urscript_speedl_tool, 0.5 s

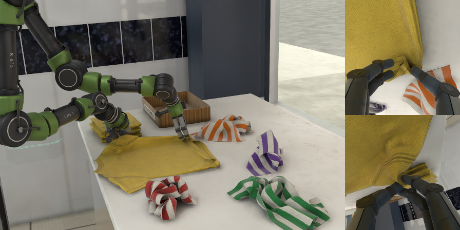R -234 564 1575, -7 67 74, -97 -22 11, 0, tips 0 -7 144, 12 5 147, -12 -4 144. L 19 604 1631, 29 96 -5, 11 1 99, 30, tips 0 24 145, 12 -23 147, -12 -23 147. Base. Camera 644, -2 30 95, 100 5 0

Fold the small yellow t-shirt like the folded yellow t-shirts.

speedl(in_tool([0.000, 0.000, 0.000, 0.00, 0.00, 0.00]), a=5) # right
rq_move(255) # right
set_thumb([0.000, 0.000, 0.000]) # right
set_index([0.000, 0.000, 0.000]) # right
set_middle([0.000, 0.000, 0.000]) # right
speedl(in_tool([0.002, 0.000, 0.013, -0.02, 0.00, -0.03]), a=5) # left
rq_move(194) # left
set_thumb([0.000, 0.000, 0.000]) # left
set_index([0.000, 0.000, 0.000]) # left
set_middle([0.000, 0.000, 0.000]) # left
set_base([0.000, 0.000, 0.000])
